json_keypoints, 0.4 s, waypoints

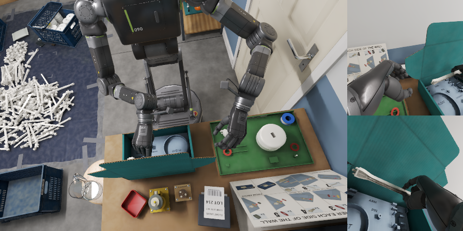R 572 -62 971, 48 -9 -88, 86 -19 48, 0, tips 18 56 116, 23 78 127, 5 36 72, -9 33 67, -20 34 62. L 569 214 1060, 16 -59 -79, -98 2 -22, 34, tips 15 -22 124, 21 -71 126, 4 -72 126, -13 -72 121, -27 -74 110. Base. Camera 790 110 1776, -43 -6 -90, 10 99 -11
{"right": {"points": [515.2, -51.7, 1076.2, 563.7, -60.2, 966.3, 580.8, -63.9, 976.0], "thumb": [17.7, 56.2, 116.4], "index": [22.8, 78.4, 127.4], "middle": [5.2, 35.9, 72.1], "ring": [-9.3, 32.8, 67.0], "little": [-19.6, 33.5, 62.5]}, "left": {"points": [548.8, 285.4, 1154.9, 542.1, 214.7, 1054.4, 595.0, 213.8, 1066.1], "thumb": [15.3, -22.4, 124.3], "index": [20.8, -71.5, 125.6], "middle": [4.2, -71.6, 125.6], "ring": [-12.8, -71.9, 121.2], "little": [-27.1, -73.9, 109.5]}, "base": [0.0, 0.0, 0.000]}

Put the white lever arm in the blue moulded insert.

{"right": {"points": [547.1, -55.0, 1035.9, 587.5, -61.5, 922.6, 605.2, -65.4, 930.9], "thumb": [18.3, 65.1, 111.0], "index": [22.0, 68.9, 126.5], "middle": [5.3, 35.3, 72.5], "ring": [-8.8, 32.3, 67.9], "little": [-18.2, 33.5, 62.7]}, "left": {"points": [548.9, 284.2, 1154.4, 542.2, 213.5, 1054.0, 595.0, 212.6, 1065.6], "thumb": [15.3, -21.6, 124.4], "middle": [4.3, -71.9, 125.5], "little": [-27.0, -74.1, 109.5]}, "base": [0.0, 0.1, 0.000]}
